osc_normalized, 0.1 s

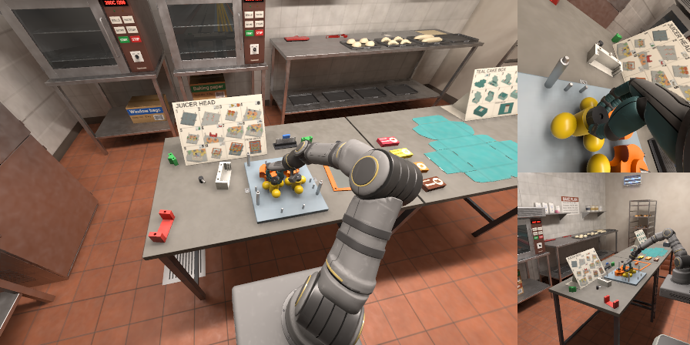R 529 -28 94, -1 -1 -100, 68 73 -1, 24, tips 11 20 104, 17 57 105, 4 56 106. Base. Head -12 47. Camera 18 141 713, 67 -14 -73, -20 -98 0

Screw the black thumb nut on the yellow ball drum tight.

[0.000, 0.000, 0.000, -0.006, -0.006, -0.194, 0.77, 0.006, 0.004, -0.006, 0.000, 0.000, 0.000, 0.000, 0.000, 0.000, 0.000, 0.000, 0.000, 0.000, 0.000]
